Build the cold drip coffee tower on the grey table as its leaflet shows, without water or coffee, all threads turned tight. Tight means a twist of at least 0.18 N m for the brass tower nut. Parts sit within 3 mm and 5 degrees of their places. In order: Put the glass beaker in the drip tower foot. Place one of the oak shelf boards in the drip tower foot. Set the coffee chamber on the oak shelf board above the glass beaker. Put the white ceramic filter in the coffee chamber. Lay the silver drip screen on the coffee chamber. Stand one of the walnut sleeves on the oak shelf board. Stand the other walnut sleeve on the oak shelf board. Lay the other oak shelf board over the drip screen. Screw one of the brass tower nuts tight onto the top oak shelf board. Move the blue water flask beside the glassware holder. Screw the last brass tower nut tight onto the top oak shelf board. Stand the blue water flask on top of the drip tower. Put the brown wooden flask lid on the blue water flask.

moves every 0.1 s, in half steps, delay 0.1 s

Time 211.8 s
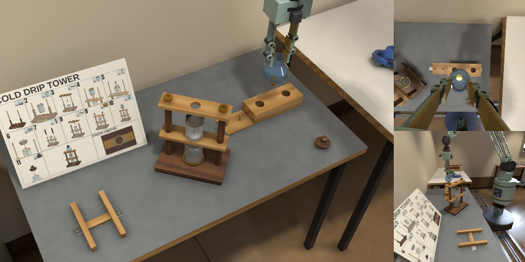C548 R569750560501600501592499539047e623601477

R427454437
R428452439
R428452439
R427450437
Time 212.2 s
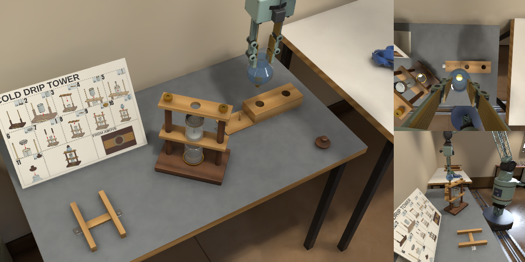C548 R553740547501600501592499539047e619597467

R427452437
R425452439
R425454439
R427454437
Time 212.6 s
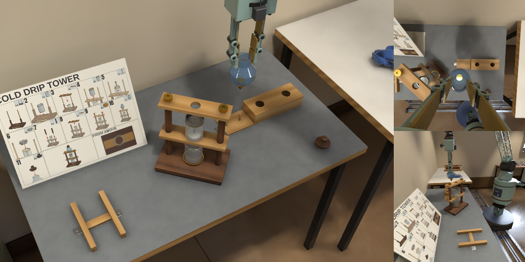C548 R538729533501600501592499539047e614595458

R427452437
R428450439
R428452439
R431454440
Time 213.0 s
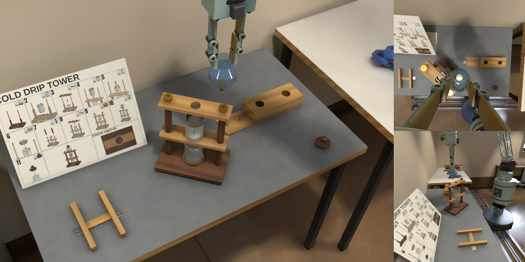C548 R522719519501600501592499539047e609594451

R435462447
R444476453
R460504466
R474524478
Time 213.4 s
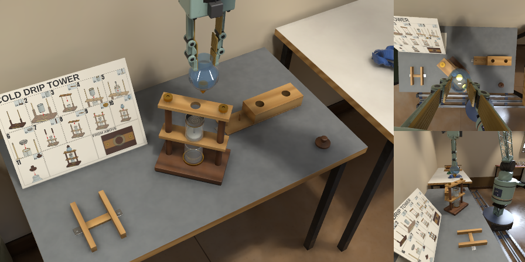C548 R508711507501600501592499539047e604595446

R487530491
R496522498
R500510500
hold
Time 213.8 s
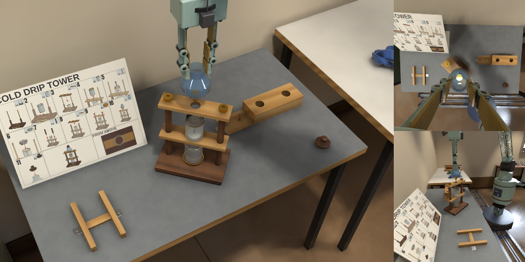C548 R504716504500600500592500539047e601597446

hold
hold
hold
R500502500
R500506500
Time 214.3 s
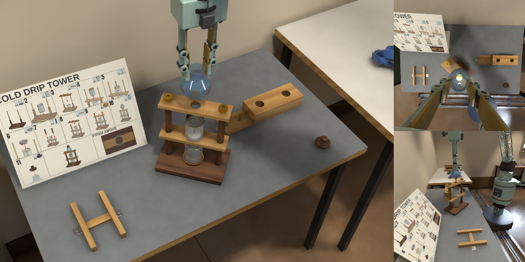C548 R504716504500600500592500539047e601597446

R500510500
R502510499
R502510499
R500510500
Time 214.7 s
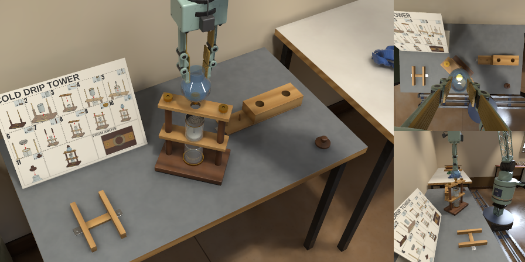C548 R504718504500600500592500539047e600597446

R500510500
R500510500
R500510500
R500510500
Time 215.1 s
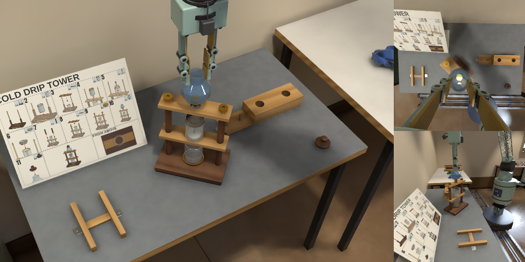C548 R504721504500600500592500539047e600597446

R500510500
R500508500
R500510500
R500510500
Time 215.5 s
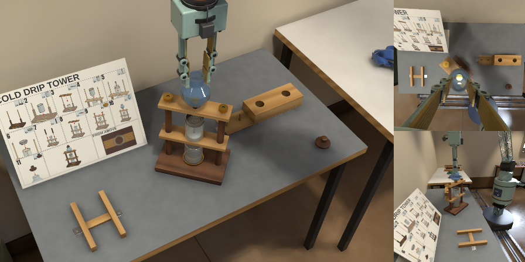C548 R504723504500600500592500539047e599598447

R500510500
R502510499
R500510500
R500510500
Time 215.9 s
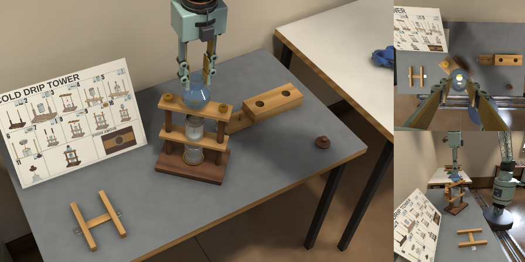C548 R505726504500600500592500539047e599598447

R500510500
R500508500
hold
hold
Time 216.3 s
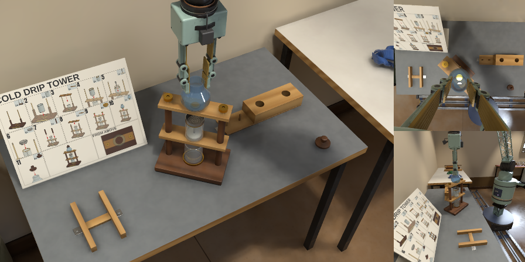C548 R504728504500600500592500539047e598599447

R500500500500500500514
hold
hold
hold
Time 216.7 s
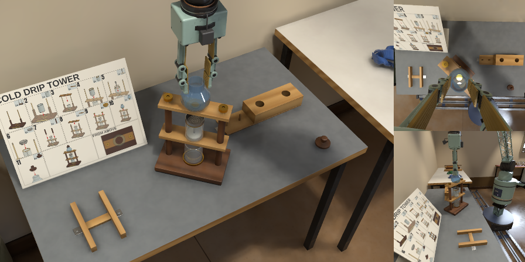C548 R504728504500600500592500539061e598599447

R500498500
R500488500
R502472499
R504450500
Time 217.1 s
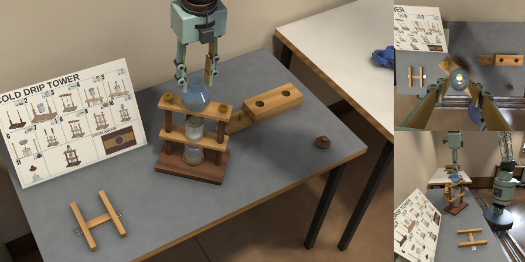C548 R504726504500600500592500539061e598599447

R513438501500500500479
R535450506
R558476513
R581504519
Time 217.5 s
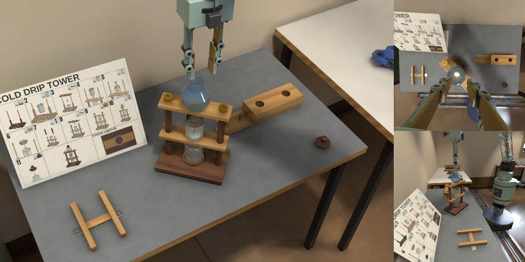C548 R510715505500600500592500539043e604595445

R596522520
R602534518
R597542519
R596548520
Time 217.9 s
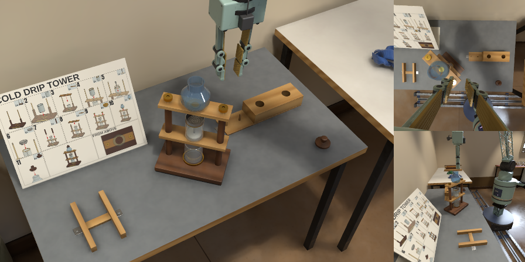C548 R530721509499600500592501539040e616589444

R593552519
R589558517
R586562516
R582568517
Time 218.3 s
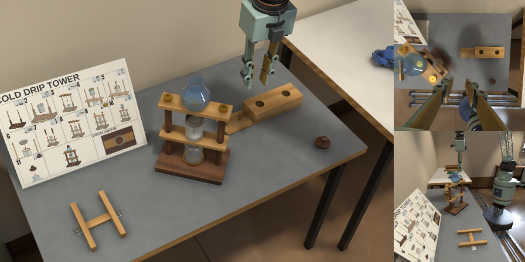C548 R550733513498600500592502539040e624586446

R579572516
R576574515
R576574515
R576572515
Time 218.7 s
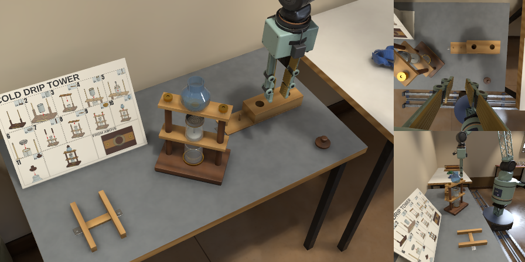C548 R567749517499600499592501539040e628587451

R578572514
R578572514
R576574515
R576574515
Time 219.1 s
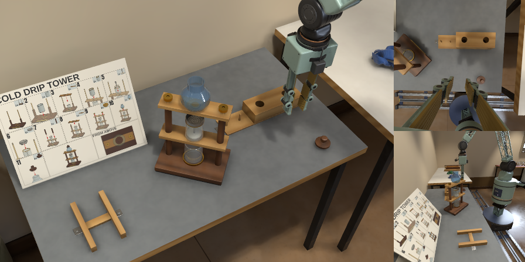C548 R583765520499600499592501539040e630589459

R576574515
R576574515
R576572515
R573570515
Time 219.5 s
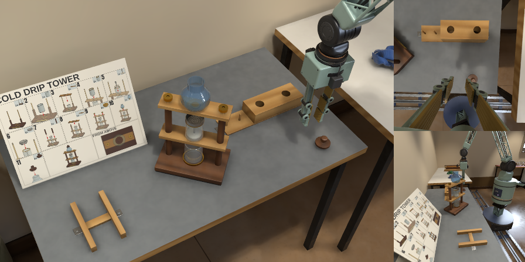C548 R600781523499600499592502539040e632594471

R565566513
R550558511
R532550506
R515536505
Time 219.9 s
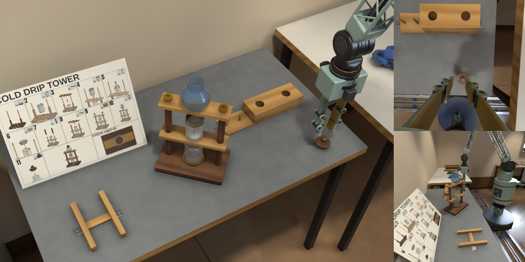C548 R613794526499600499592502539040e634601484

R506524501
hold
R500502500
hold
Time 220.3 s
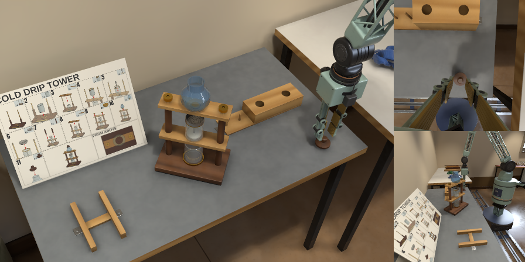C548 R614799526500600500592500539040e633604488

hold
R501510502
R502518503
R502528503
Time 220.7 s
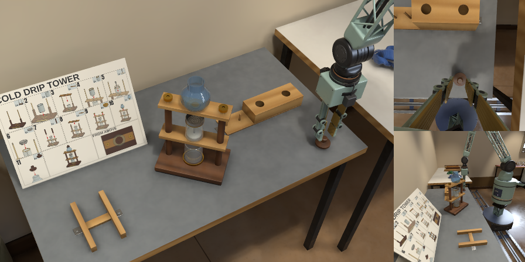C548 R614800527500600500592500539040e632604489

R503530501
R503528501
R500518500
R500506500
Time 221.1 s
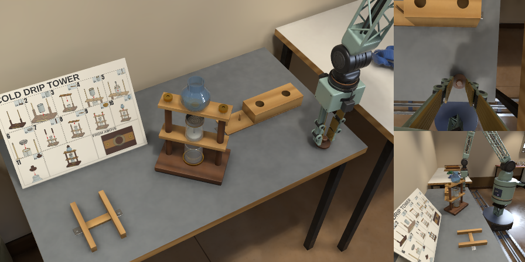C548 R615806527500600500592500539040e631609494

hold
hold
R500500500500500500460
hold
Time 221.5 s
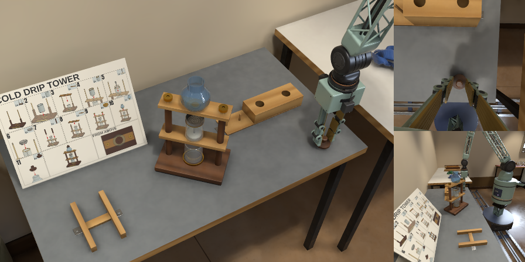C548 R615806527500600500592500539040e630609494

R500502500
hold
hold
hold
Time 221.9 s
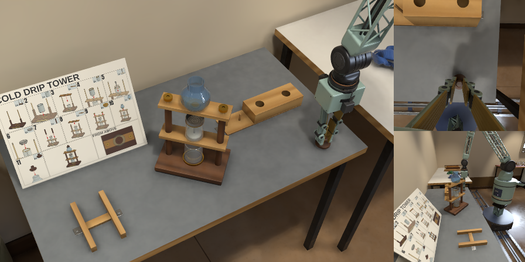C548 R615806527500600500592500539020e630609495

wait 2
R500488500
R497470499
R486442497
R472424494
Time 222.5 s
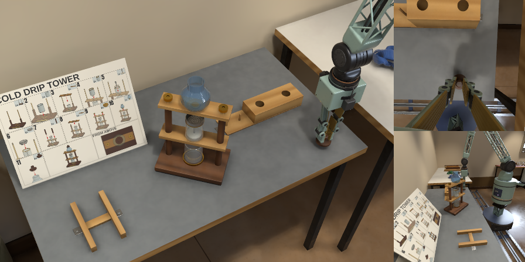C548 R614802527500600500592500539020e631607492

R450418489
R428422487
R417426484
R414426484
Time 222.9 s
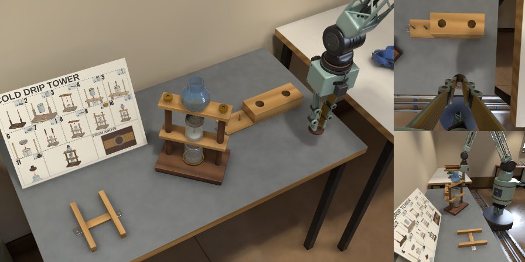C548 R602785524501600501592499539020e631597477

R414428484
R414428484
R413428482
R413428482
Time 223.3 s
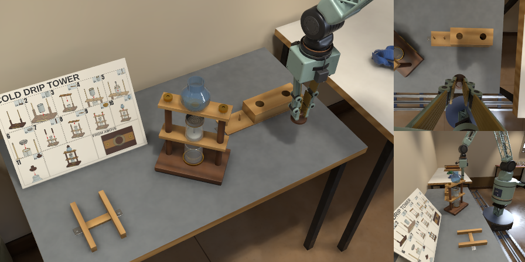C548 R584769521501600501592499539020e628592464

R414428484
R414428484
R414428484
R414428484
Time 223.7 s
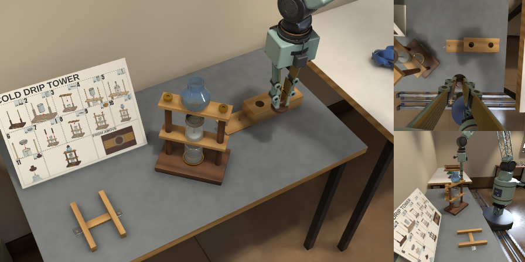C548 R566753517501600501592499539020e626589454

R414430484
R414430484
R414428484
R414428484
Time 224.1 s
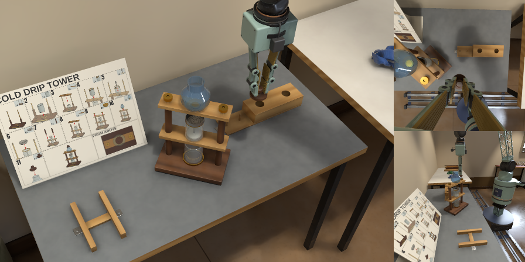C548 R548737513501600501592499539020e622588448

R414428484
R413430482
R413430482
R414430484
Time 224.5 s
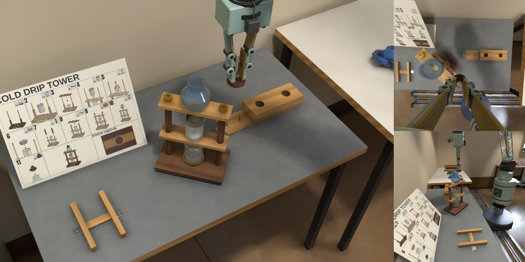C548 R530721509501600501592499539020e617589445

R415430486
R419438485
R428462487
R436488489
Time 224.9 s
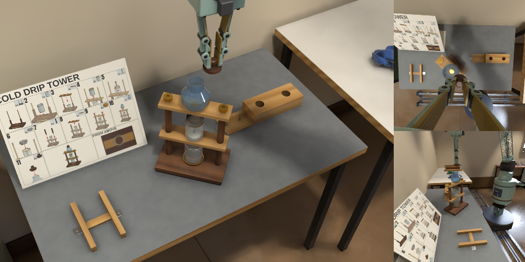C548 R513707506501600500592499539020e609592443

R455522493
R473544496
R487544499
R494528499
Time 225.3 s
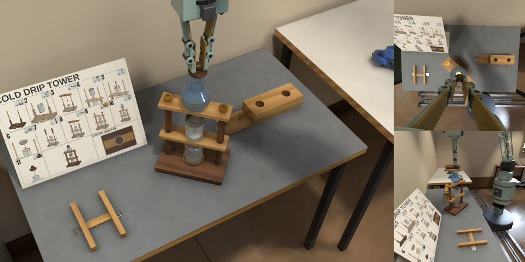C548 R505712504501600500592499539020e602596445

R500512500
hold
hold
hold
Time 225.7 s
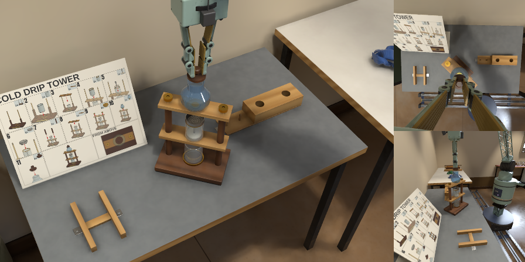C548 R504714504500600500592500539020e601596445

R500502500
R500506500
R498508501
R498508501
R500508500
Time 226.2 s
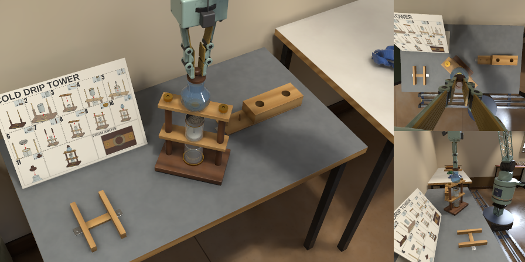C548 R504715504500600500592500539020e601597445

R500510500
R500510500
R500510500
R500508500
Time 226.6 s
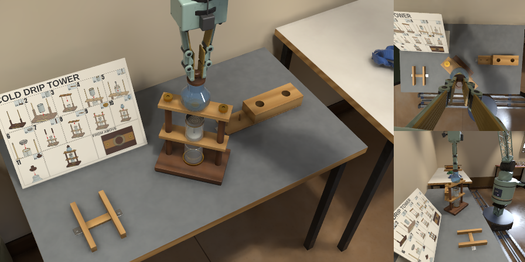C548 R504718504500600500592500539020e600597446

R500508500
hold
R500502500
hold
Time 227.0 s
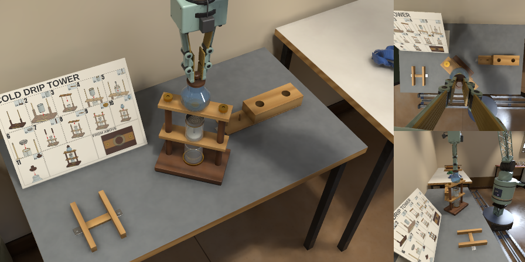C548 R504719504500600500592500539020e600597446

hold
R500500500500500500515
hold
hold
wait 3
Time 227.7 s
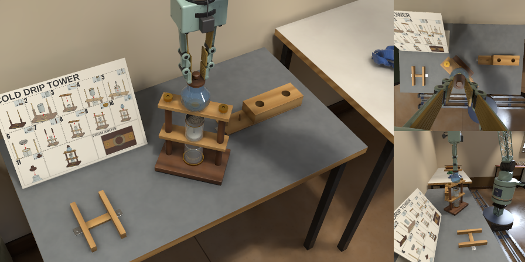C548 R504719504500600500592500539035e600597446

R500494500
R500486500
R503470498
R505452497
R513440491
